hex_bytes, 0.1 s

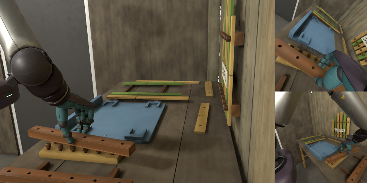R -178 276 618, 1 100 2, 44 -3 90, 28, tips 15 25 124, 23 68 125, 7 68 125, -10 41 57, -21 40 52. Base. Camera 362, -1 26 97, 100 5 0

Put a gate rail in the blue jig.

8B790B8107DD7E094CDCD800800800800800800800800800800800800800800800800800800
